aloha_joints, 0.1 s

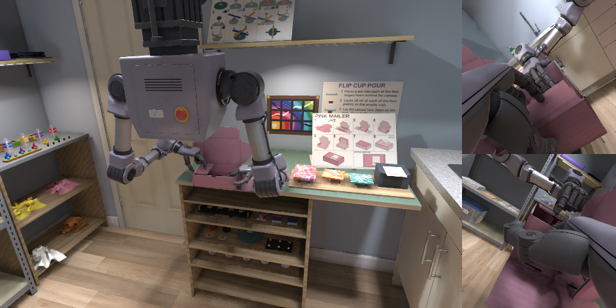R joints -2 11 79 -105 92 83, 324 -99 818, -14 45 -88, 1 89 46, 24, tips 75 65 86, 27 117 119, 5 90 125, -14 87 121, -39 96 106. L joints -6 14 99 -106 87 94, 332 100 887, 1 -39 -92, -4 92 -39, 34, tips 15 -14 124, 24 -83 126, 5 -44 74, -11 -40 66, -27 -37 60. Torso joints 741. Base. Camera -846 -445 1448, 89 29 -36, 29 -96 -4
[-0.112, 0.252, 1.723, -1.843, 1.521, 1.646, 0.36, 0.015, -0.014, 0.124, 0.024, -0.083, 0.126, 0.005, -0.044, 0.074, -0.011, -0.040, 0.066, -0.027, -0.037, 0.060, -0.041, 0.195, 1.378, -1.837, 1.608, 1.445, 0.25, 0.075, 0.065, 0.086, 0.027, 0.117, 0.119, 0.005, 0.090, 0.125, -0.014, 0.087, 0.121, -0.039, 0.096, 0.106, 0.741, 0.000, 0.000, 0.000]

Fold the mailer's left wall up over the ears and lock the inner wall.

[-0.098, 0.215, 1.800, -2.024, 1.577, 1.729, 0.35, 0.015, -0.014, 0.124, 0.024, -0.081, 0.126, 0.005, -0.044, 0.075, -0.011, -0.040, 0.066, -0.027, -0.038, 0.060, -0.040, 0.190, 1.369, -1.865, 1.611, 1.456, 0.09, 0.073, 0.067, 0.085, 0.027, 0.118, 0.119, 0.005, 0.084, 0.125, -0.014, 0.084, 0.121, -0.038, 0.096, 0.106, 0.740, 0.000, 0.000, 0.000]
